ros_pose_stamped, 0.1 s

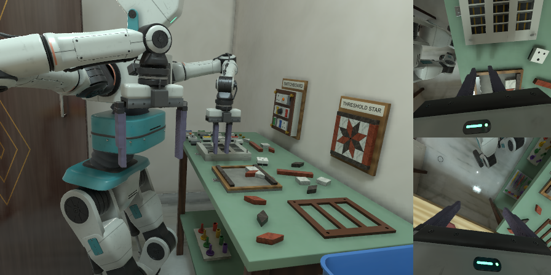R 300 -331 181, 0 0 -100, 63 78 0, 128. L 348 155 71, 1 -1 -100, 82 57 0, 36. Base. Camera 593 -890 392, -27 93 -25, 95 30 6
right_pose: {position: {x: 0.3004, y: -0.3305, z: 0.1811}, orientation: {x: 0.333, y: 0.943, z: 0.000, w: 0.000}}
right_gripper: {position: 0.1280}
left_pose: {position: {x: 0.3481, y: 0.1550, z: 0.0712}, orientation: {x: 0.465, y: 0.886, z: -0.002, w: 0.005}}
left_gripper: {position: 0.0363}
base: {forward: 0.0000, left: 0.0000, turn_left: 0.000}

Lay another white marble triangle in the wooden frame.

right_pose: {position: {x: 0.3001, y: -0.3305, z: 0.1810}, orientation: {x: 0.333, y: 0.943, z: -0.001, w: 0.001}}
left_pose: {position: {x: 0.3251, y: 0.2144, z: 0.0736}, orientation: {x: 0.449, y: 0.894, z: 0.000, w: 0.000}}
base: {forward: 0.0000, left: -0.0001, turn_left: 0.000}
